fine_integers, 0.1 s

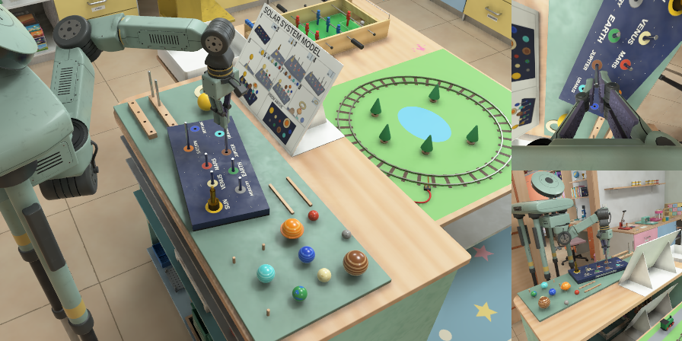R 657 -9 154, 0 0 -100, -100 -8 0, 6. Base. Camera -17 -914 1029, 48 55 -69, 75 -66 0
65651,-928,15433,-23071,21274,-31,643,0,0,0

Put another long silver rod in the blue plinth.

65652,-928,15033,-23074,21272,-31,0,-2,4,0
